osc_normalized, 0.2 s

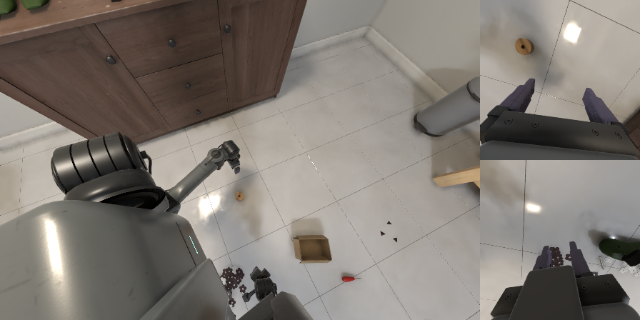R 142 -211 154, 0 0 -100, 26 -97 0, 38. L 318 336 242, 0 0 -100, 0 100 0, 94. Base. Camera 190 47 1125, 19 31 -93, 85 -53 0

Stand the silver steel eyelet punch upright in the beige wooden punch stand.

[-0.200, -0.261, -0.052, 0.003, 0.003, 0.074, 0.19, 0.000, 0.000, 0.000, 0.000, 0.000, 0.000, -1.00, 0.000, 0.000, 0.000]
